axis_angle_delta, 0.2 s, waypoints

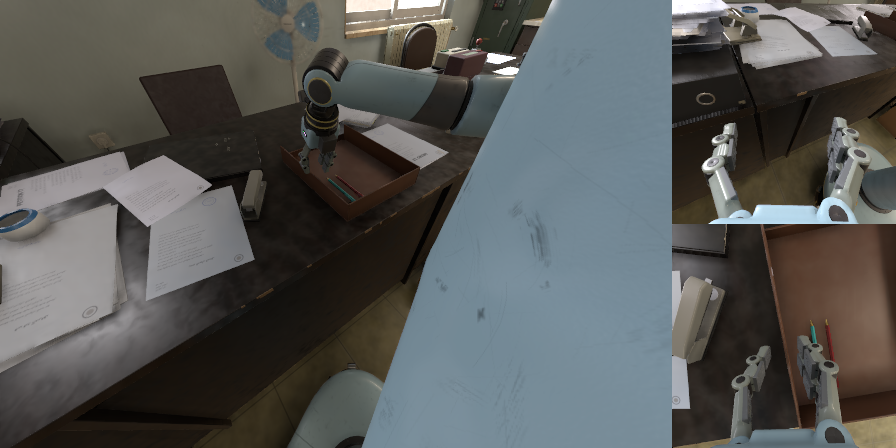R 407 -476 92, 30 -18 -94, -53 -85 -1, 36. L 435 324 62, 55 -68 -49, -76 -65 6, 104. Camera 111 -69 420, 34 -58 -74, -87 -50 0

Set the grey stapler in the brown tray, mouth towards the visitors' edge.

right position: 4.3 4.0 0.5; rotation: -0.05 -0.67 -0.74 10.8; gripper: 6.6
left position: 0.0 0.0 0.0
